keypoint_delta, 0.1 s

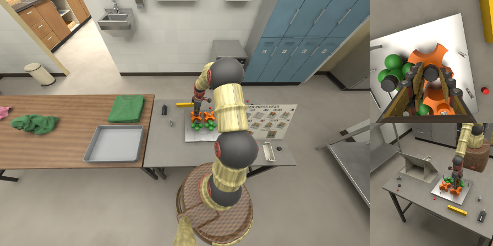R 100 815 638, 0 100 0, 21 0 98, 29. Base. Camera 1739, 0 84 55, 100 0 0

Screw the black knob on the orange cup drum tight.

R500500499483499519517499482 B500500500
